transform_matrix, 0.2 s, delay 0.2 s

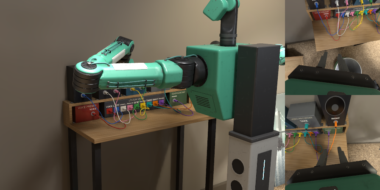R 607 -351 238, 57 7 -82, 13 -99 1, 34. L 433 325 287, 44 -15 -89, -35 -94 -1, 34. Base. Camera -1108 1250 632, 80 -55 -22, -56 -83 1
right matrix: 0.809 0.129 0.573 0.607 0.108 -0.992 0.070 -0.351 0.577 0.005 -0.817 0.238; gripper: 0.034
left matrix: 0.829 -0.346 0.439 0.433 -0.311 -0.938 -0.153 0.325 0.465 -0.010 -0.885 0.287; gripper: 0.034
base: 0.000 0.000 0.000

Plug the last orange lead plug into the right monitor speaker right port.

right matrix: 0.828 0.257 0.498 0.506 0.223 -0.966 0.127 -0.340 0.514 0.006 -0.858 0.263
